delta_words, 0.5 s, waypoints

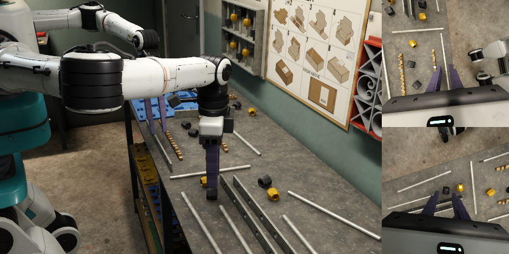R 41 485 739, 0 100 0, 14 0 99, 42. L -108 481 990, 10 94 -32, -95 0 -31, 24. Base. Camera 552, -1 43 90, 100 2 0

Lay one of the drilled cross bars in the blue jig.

R right 0 L right 2 down 41 near 10 tipaway 0
